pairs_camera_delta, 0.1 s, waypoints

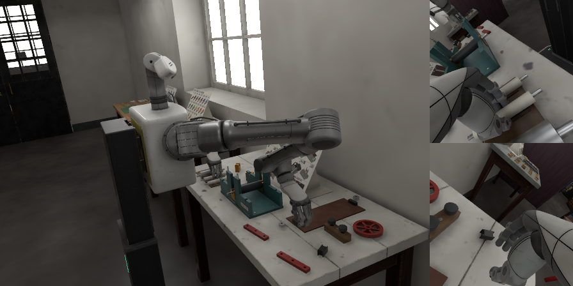R 321 286 1262, 9 95 29, 40 24 -89, 38, tips 14 24 134, 25 78 136, 7 77 136, -11 78 132. L -4 187 1923, 11 95 31, -38 -25 89, 16, tips 16 -34 134, 26 -66 135, 7 -66 135, -11 -66 131. Base. Camera 794, -11 -95 -31

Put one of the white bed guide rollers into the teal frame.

R: position x=-1 y=+0 z=-1 rotation rx=+0.3 ry=+0.9 rz=+0.3 grip=+1 thumb thumb_x=+0 thumb_y=-1 thumb_z=+0 middle middle_x=+0 middle_y=+1 middle_z=+0 | L: position x=+18 y=-29 z=-40 rotation rx=-0.2 ry=+0.1 rz=-0.5 grip=-14 thumb thumb_x=+4 thumb_y=-33 thumb_z=-15 index index_x=-3 index_y=+20 index_z=-8 middle middle_x=-1 middle_y=+11 middle_z=-5 ring ring_x=+0 ring_y=+6 ring_z=-1 | base forward=+0 left=+0 turn_left=+0.0
